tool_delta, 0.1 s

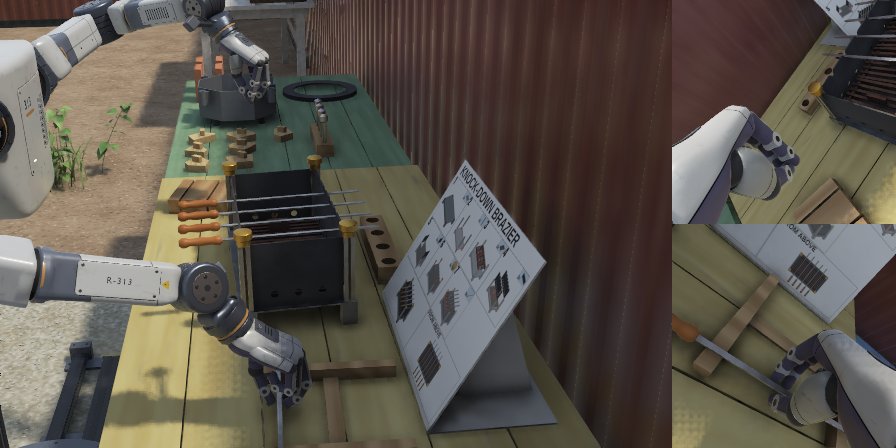R -95 703 995, 0 100 0, 100 0 9, 10, tips 15 34 124, 24 59 126, 6 59 125, -10 40 66, -22 39 59. L -195 439 1745, 0 100 0, -95 0 31, 0, tips 14 -43 122, 23 -49 125, 4 -50 125, -10 -42 60, -21 -40 55. Base. Camera 732, -1 39 92, 100 2 0

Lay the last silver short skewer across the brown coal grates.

R500500500500500500492t500504500i500494500m500495500r500500500l500499501 L500500500t500499500i500501499m500502499l501500499 B500500500
